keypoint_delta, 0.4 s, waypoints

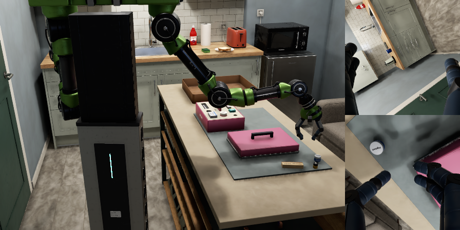R 603 717 1471, -1 100 0, -95 -1 31, 35, tips 0 -27 145, 12 25 146, -12 25 147. L -580 520 1964, 14 45 88, -47 82 -34, 126, tips 0 75 145, 12 -74 147, -12 -74 147. Base. Camera 827, -1 38 93, 100 2 0

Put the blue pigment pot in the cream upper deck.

R542553456508500499499501499t500500501i500500500m500500500 L500500500500500499500500499 B500500500
